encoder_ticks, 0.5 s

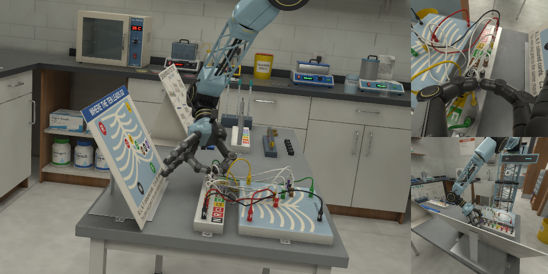R joints 15 95 -33 64 -104 -87 102, 669 -202 867, -4 78 -63, 100 5 0, 2, tips 0 -15 158, 30 125 157, 0 11 160, -30 125 157. Torso joints 829. Camera 908 1137 1298, -15 -96 -24, -99 13 9
2223,3126,1674,2773,867,1053,3209,2,0,-15,158,30,125,157,0,11,160,-30,125,157,829

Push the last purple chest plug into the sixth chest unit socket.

2223,3127,1674,2770,867,1052,3209,0,0,-11,156,30,120,161,0,4,158,-30,119,161,829
